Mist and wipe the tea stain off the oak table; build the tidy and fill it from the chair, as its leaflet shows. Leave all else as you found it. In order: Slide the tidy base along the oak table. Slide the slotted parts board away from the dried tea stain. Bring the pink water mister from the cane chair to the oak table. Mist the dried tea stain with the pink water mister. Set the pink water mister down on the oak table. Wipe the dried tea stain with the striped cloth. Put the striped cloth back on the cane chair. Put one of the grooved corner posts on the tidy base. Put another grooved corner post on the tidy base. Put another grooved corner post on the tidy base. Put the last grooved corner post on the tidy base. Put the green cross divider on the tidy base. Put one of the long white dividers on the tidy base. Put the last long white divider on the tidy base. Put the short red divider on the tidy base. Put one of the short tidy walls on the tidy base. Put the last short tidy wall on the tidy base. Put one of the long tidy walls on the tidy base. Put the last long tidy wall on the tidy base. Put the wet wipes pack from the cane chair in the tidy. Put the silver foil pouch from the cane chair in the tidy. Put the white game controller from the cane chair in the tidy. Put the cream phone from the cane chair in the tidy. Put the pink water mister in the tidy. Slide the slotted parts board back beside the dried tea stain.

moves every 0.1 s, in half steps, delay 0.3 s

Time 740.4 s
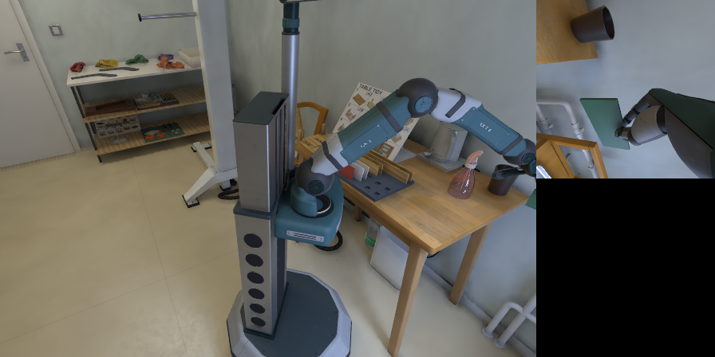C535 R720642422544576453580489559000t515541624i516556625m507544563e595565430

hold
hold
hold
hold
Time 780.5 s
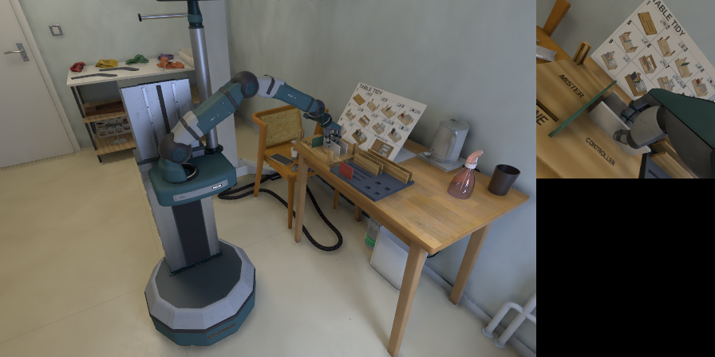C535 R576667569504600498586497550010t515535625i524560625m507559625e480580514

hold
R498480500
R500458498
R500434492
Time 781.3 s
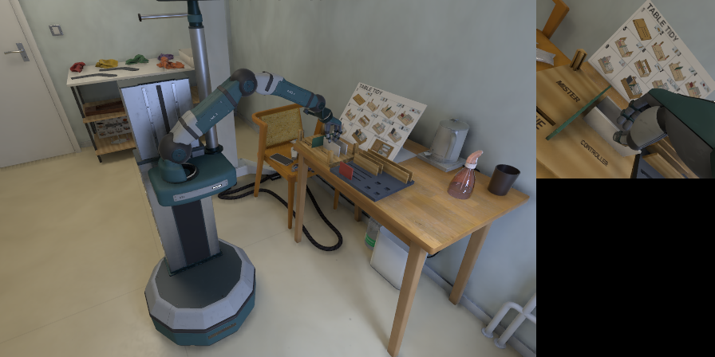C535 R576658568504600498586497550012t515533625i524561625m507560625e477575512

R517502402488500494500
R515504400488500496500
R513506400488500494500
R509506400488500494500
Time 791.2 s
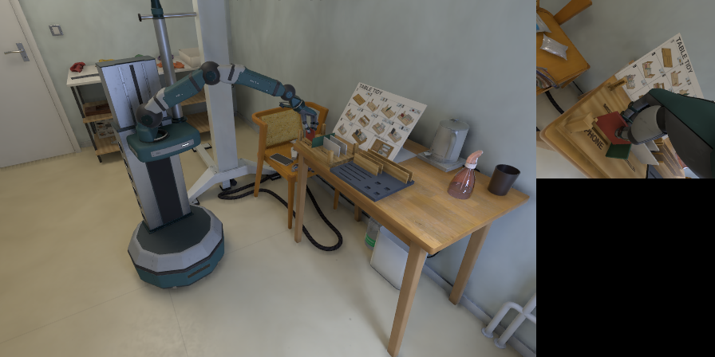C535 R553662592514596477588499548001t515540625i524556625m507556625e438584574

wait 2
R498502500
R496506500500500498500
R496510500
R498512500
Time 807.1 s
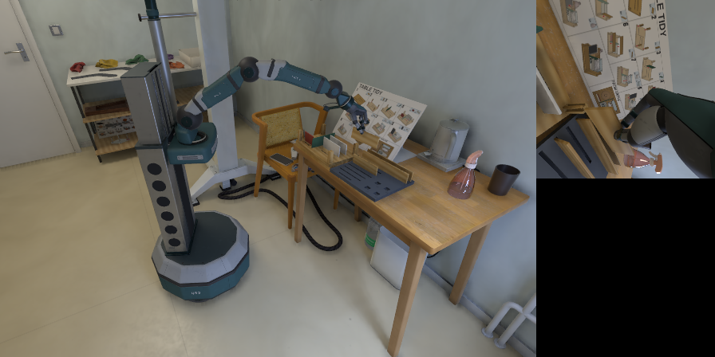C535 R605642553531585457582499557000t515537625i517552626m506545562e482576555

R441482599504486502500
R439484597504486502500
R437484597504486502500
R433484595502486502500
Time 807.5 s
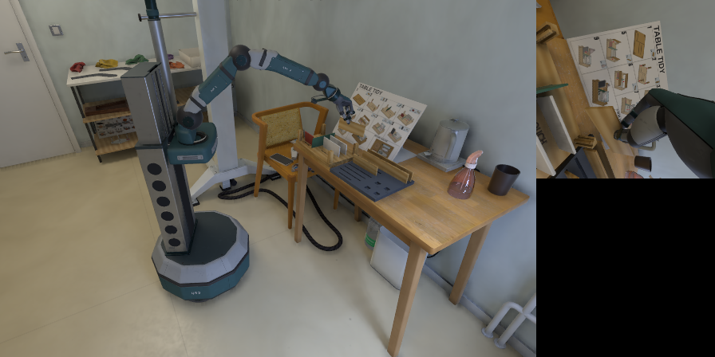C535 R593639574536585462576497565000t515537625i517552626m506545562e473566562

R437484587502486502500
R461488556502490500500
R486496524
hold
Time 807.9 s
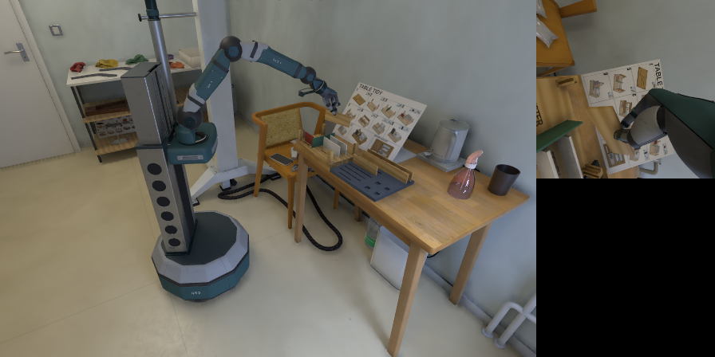C535 R580635593539586467569496573000t515537625i517552626m506545562e464559567

R500500502
hold
hold
B501500498
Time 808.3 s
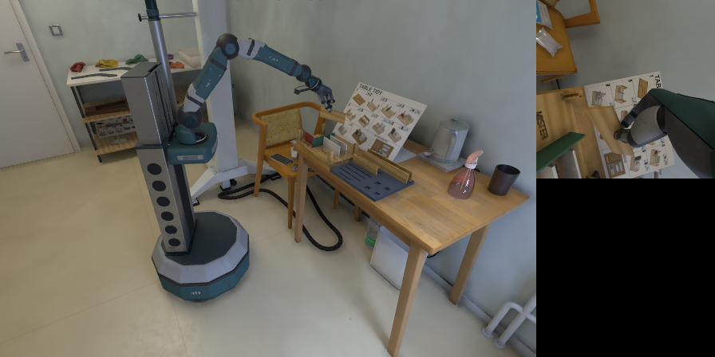C535 R577635598540586469566496575000t515537625i517552626m506545562e460556568

B503500494
B507500486
B511500478
R502502498 B516500471
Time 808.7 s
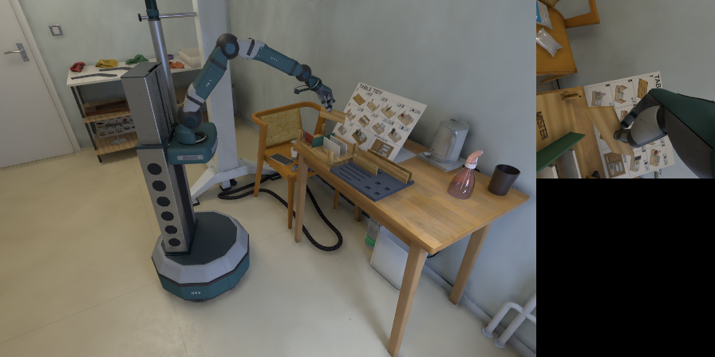C535 R577634598540586469567496575000t515537625i517552626m506545562e460556568

B519499465
R500500498 B522499458
B526499451
R500498498 B529499446
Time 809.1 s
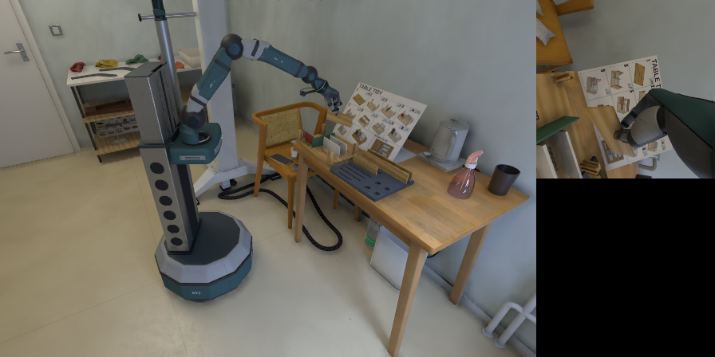C535 R585635586538586466571496570000t515537625i517552626m506545562e465556565

B532498439
B535498434
R500500496 B538498430
B540497426
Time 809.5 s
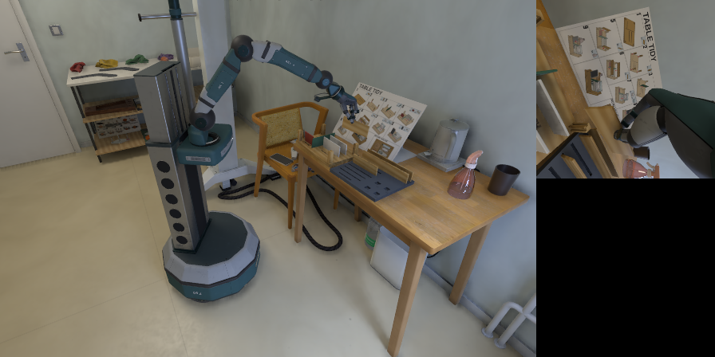C535 R600635553531586460582496557000t515537625i517552626m506545562e480556552

B541497421
R500500498502500500500 B543497419
B544496417
R500500498500500500500 B546496414
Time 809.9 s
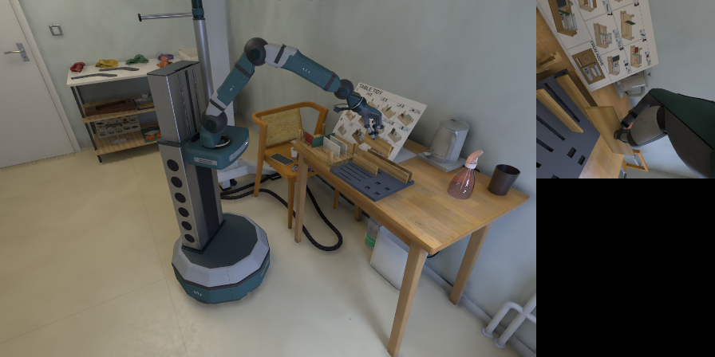C535 R611635514523586455592496540000t515537625i517552626m506545562e490556538

B546496414
B547496415
B546496413
B546496414
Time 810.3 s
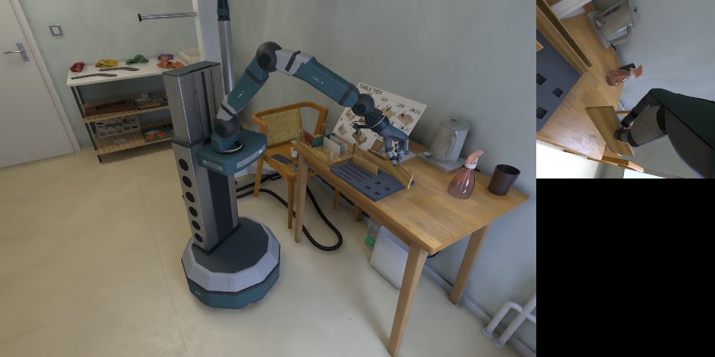C535 R613635462512586451599496516000t515537625i517552626m506545562e502556515

B545496415
B545496417
B544496419
B542496423
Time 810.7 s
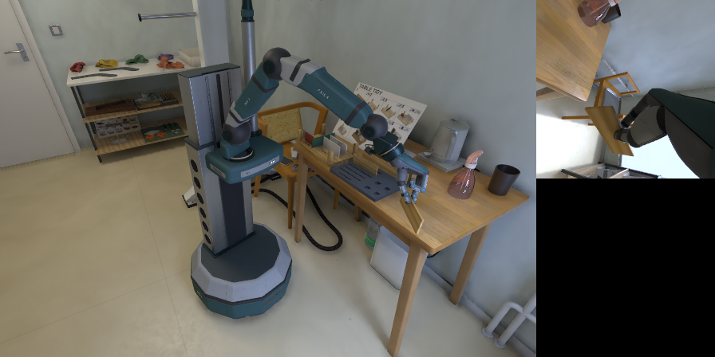C535 R602635409499586450600496491000t515537625i517552626m506545562e508556488

B539497427
B537497432
R500498502 B535497436
B532497440
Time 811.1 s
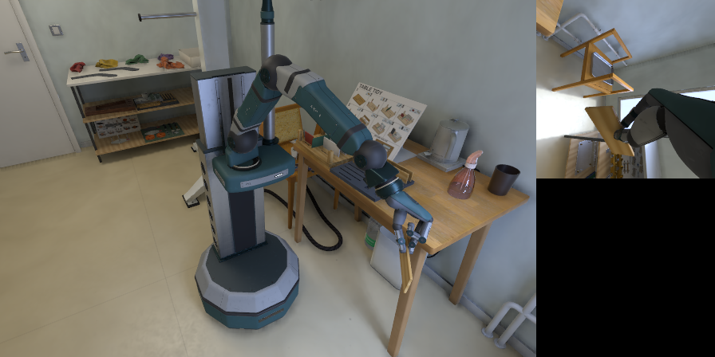C535 R577635359486586452594496465000t515537625i516552626m506545562e506556457

Rt504514495i501495497 B529498446
B526498453
Rt503515495 B522498459
R500500500t502512496i501491496 B519498465
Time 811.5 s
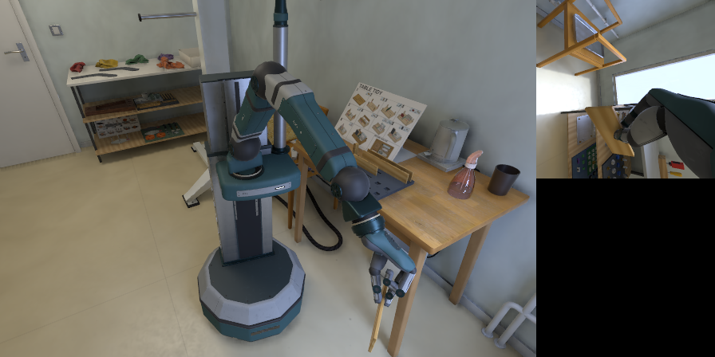C535 R553635329477586455586496449000t515538624i516553626m506545562e501556438

B515499473
Rt502509497i502489496 B511499480
R500498502 B507499486
R502498502 B504499491
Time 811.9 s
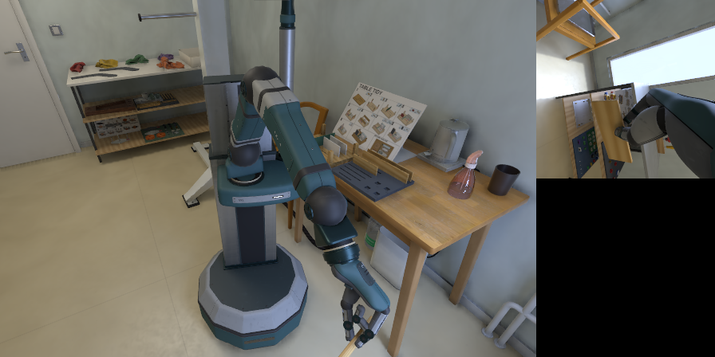C535 R537635315473586458580496441000t517541623i516557626m506545562e497556429

R502500502 B502499499
B503499507
B505499516
B509499526
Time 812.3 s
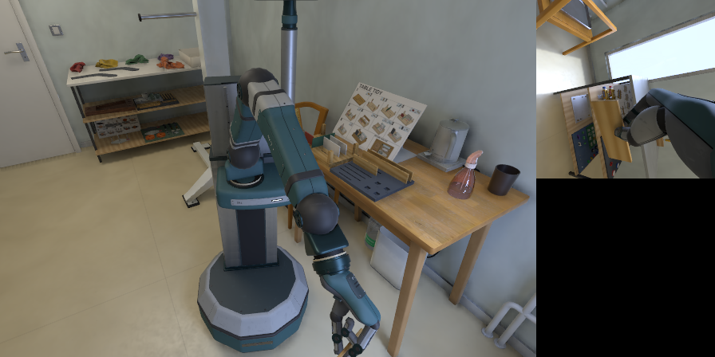C535 R533635310472586458579496439000t517541624i516556626m506545562e495556425

R502500500t501510497i502489497 B512499536
B514500546
B517500556
R502498502500500500500 B519500563
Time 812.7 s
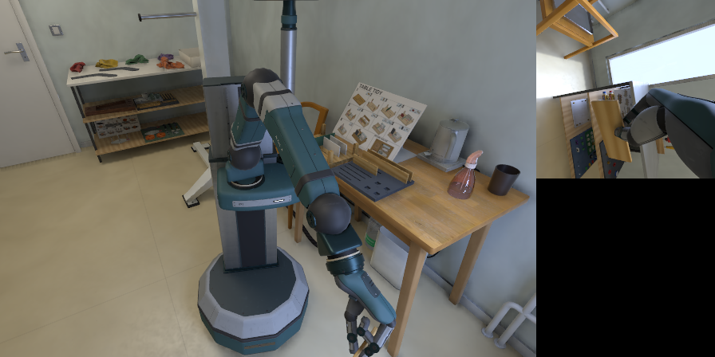C535 R541635311474586457582496442000t517541624i516556626m506545562e497556424

B522501570
B523501578
B525502584
R500500500t500509497i501488496 B527502589
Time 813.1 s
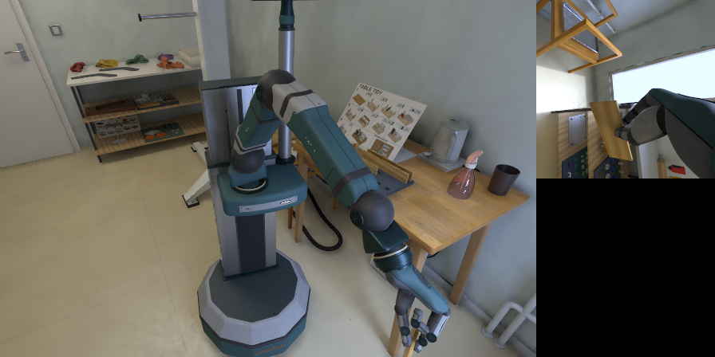C535 R568635315481587454589496455000t517541624i517557626m506545562e507556420

B528502592
R502502500 B529503594
B529503596
B530503596
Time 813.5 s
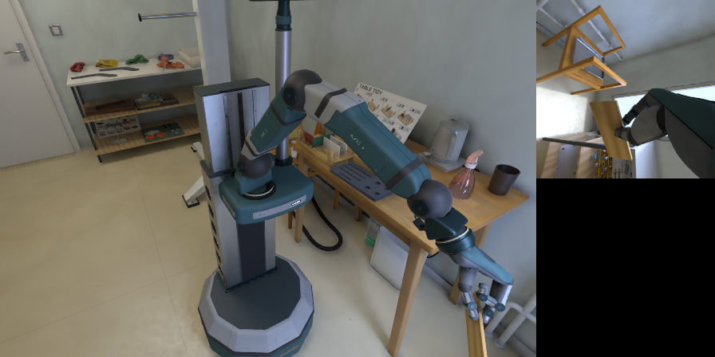C535 R604634328491587451597496475000t516540624i516556626m506545562e522556418

B530503595
B530503593
B528503590
B527503586
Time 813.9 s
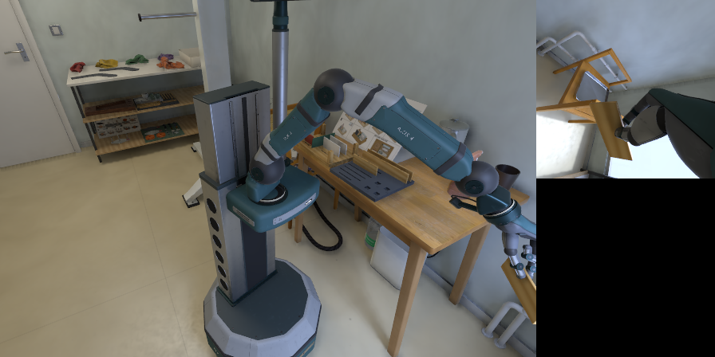C535 R647635358505587450600496503000t516540624i516556626m506545562e545556421

B526503582
B525503576
B523503569
R498498500 B521502562
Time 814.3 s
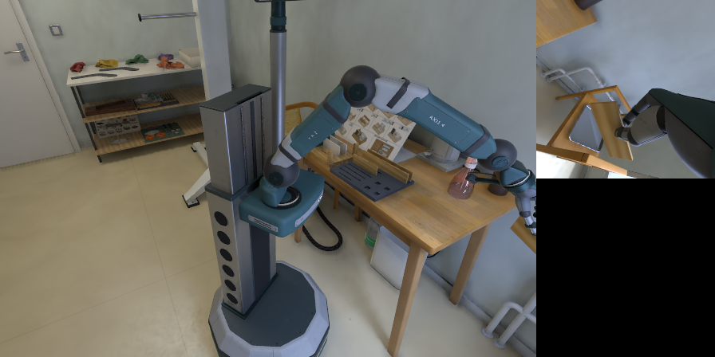C535 R672635387516587452597496524000t516540624i516556626m506545562e557556426

B518502554
B516502546
R500498500 B513502538
R500500498 B510502529
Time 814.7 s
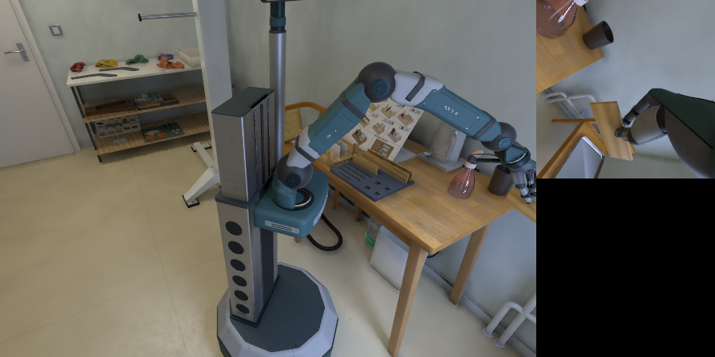C535 R691635421525587457589496544000t516540624i516556626m506545562e571556436

B507502520
R498498498 B505501511
hold
R500500498
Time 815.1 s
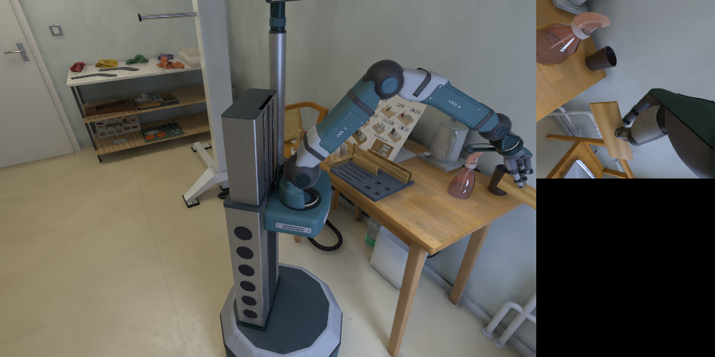C535 R697635436529587459585496553000t516540624i516556626m506545562e576556441

hold
hold
R480476530500494500500 B500500500
R461450562500488500500
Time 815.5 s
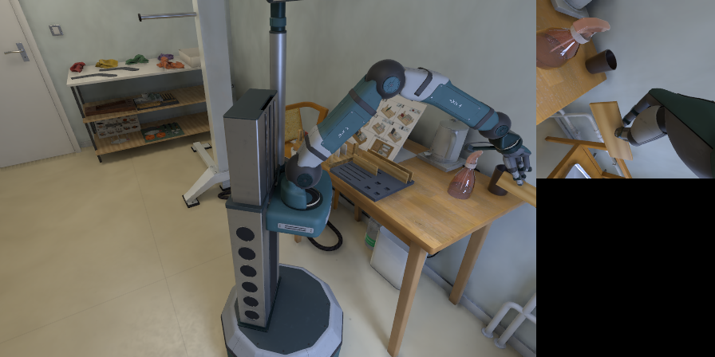C535 R697635437530586459585496553000t516540624i516556626m506545562e577556441

R449434581500486500500
R451440581500486500500
R453448583500484502500
R453450589500484502500
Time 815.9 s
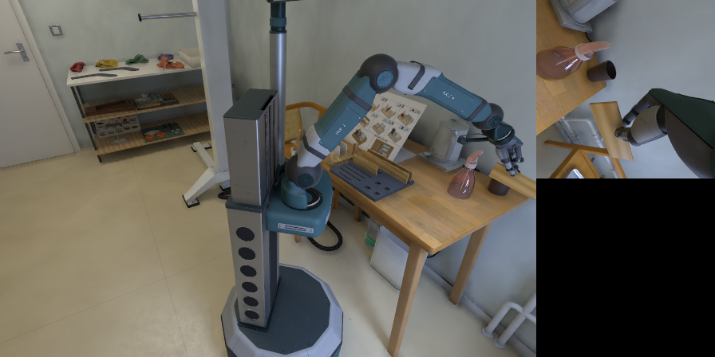C535 R692628445532586461582496557000t516540624i516556626m506545562e572553442

R455460595502482502500
R457468599502482500500
R461480602502480500500
R463488606500480500500
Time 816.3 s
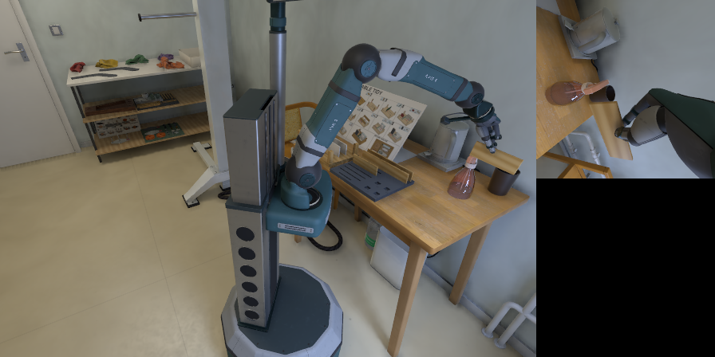C535 R681616465536586465574496567000t516540624i516556626m506545562e559547447

R465496608500480502500
R463500608500480502500
R461500606502480500500
R457500607502480500500
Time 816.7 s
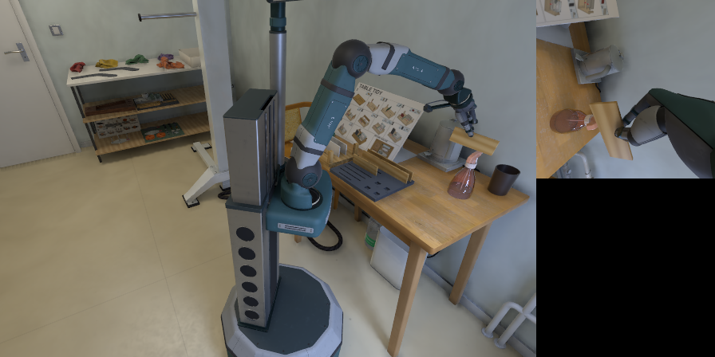C535 R674613486541586471563496577000t516540624i516556626m506545562e555546450

R451500605500480500500
R449500603500478500500
R445500601500480500500
R441500599502480500500
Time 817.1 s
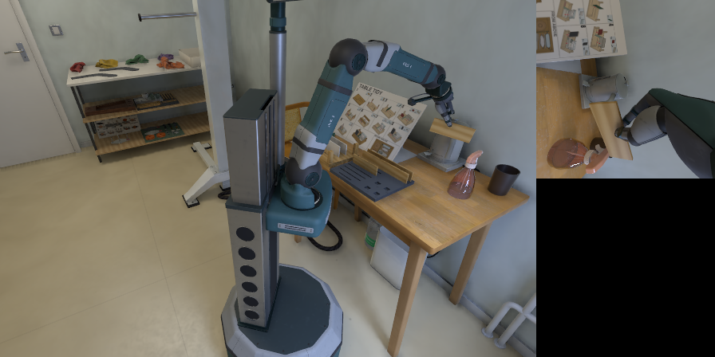C535 R666613507545587477551496586000t516540624i516556626m506545562e554546454

R437500595502480500500t500509497
R433498593500480500500
R429500591500478502500
R427500589500480500500
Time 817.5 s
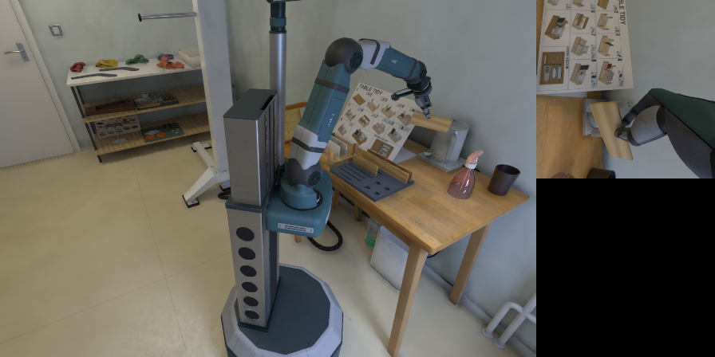C535 R656613525547587483540496592000t516540624i516556626m506545562e552546457

R425500585502480500500
R421500583502480500500
R417500579500480502500
R415500577500480502500
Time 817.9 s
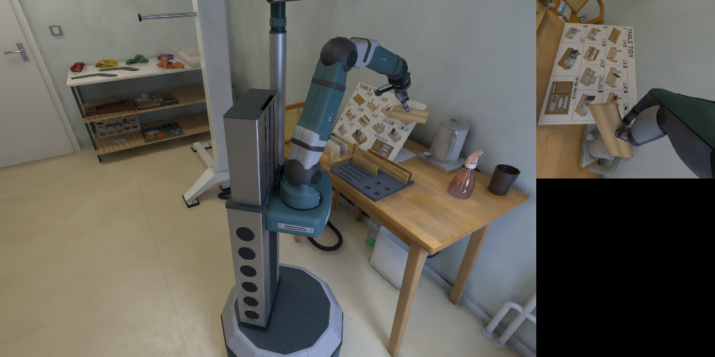C535 R642613543549587491526496597000t515540624i516556626m506545562e549546461

R413500575500480500500i502488496
R411502573502478500500
R411508571500480500500
R413514571500480500500
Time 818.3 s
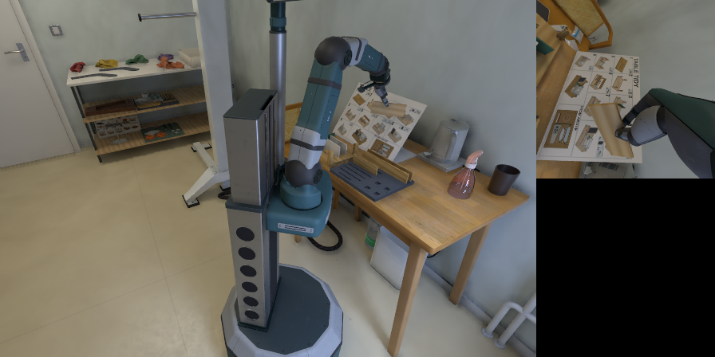C535 R623613561550587499509496599000t515540624i516556626m506545562e545546464

R413520571500480500500
R413526569502480500500
R413532565502482502500
R413536563500482502500
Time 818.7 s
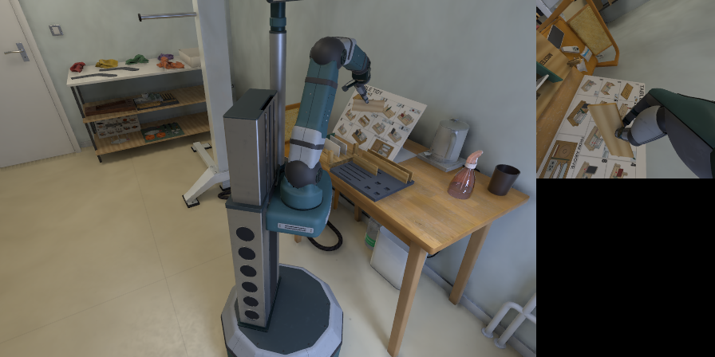C535 R606616576549587506494496600000t515540624i516556626m506545562e543547469

R411538561500482500500
R411538559502482500500
R409538555502482500500
R407538553500482500500
